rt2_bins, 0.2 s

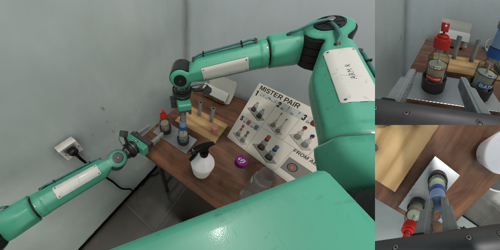R 565 -149 182, 0 0 -100, -99 12 0, 13. L 616 -21 82, 58 -80 -13, -81 -59 0, 73. Base. Head -18 49. Camera 129 -24 668, 62 -20 -76, -31 -95 0

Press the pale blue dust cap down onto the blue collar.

0 128 128 121 128 128 128 227 128 128 128 128 128 128 87 128 128 128 128 128
